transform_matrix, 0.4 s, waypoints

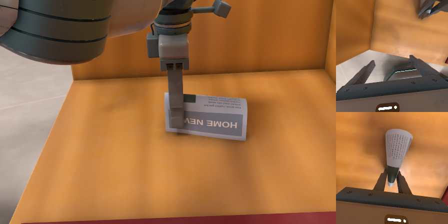R 682 -77 31, 0 0 -100, -35 -94 0, 32. L 510 107 166, 0 0 -100, 0 -100 0, 128. Camera 428 -754 439, 29 83 -48, 93 -36 -5
right matrix: 0.937 -0.350 -0.002 0.682 -0.350 -0.937 -0.002 -0.077 -0.002 0.002 -1.000 0.031; gripper: 0.032
left matrix: 1.000 -0.001 -0.002 0.510 -0.001 -1.000 0.000 0.107 -0.002 0.000 -1.000 0.166; gripper: 0.128

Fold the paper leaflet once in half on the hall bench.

right matrix: 0.937 -0.350 -0.003 0.682 -0.350 -0.937 -0.002 -0.077 -0.002 0.003 -1.000 0.034; gripper: 0.012
left matrix: 1.000 -0.001 -0.001 0.510 -0.001 -1.000 0.001 0.107 -0.001 -0.001 -1.000 0.166
